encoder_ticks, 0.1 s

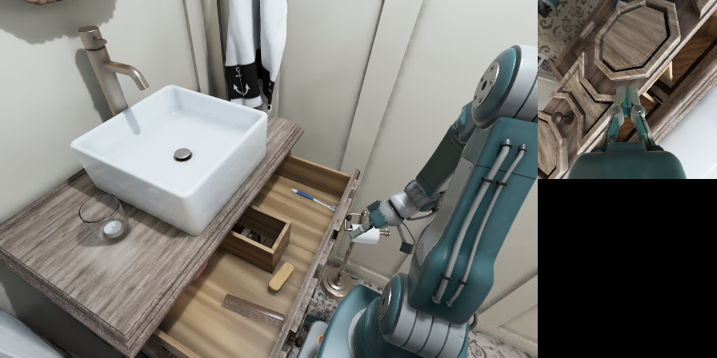R joints 83 19 143 48 54 -92, 169 -217 164, 55 41 -73, 32 70 64, 0. Camera 159 283 803, 34 -62 -70, -87 -50 2
2989,2268,3675,2594,2660,996,0

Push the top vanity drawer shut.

3042,2372,3660,2728,2622,865,0
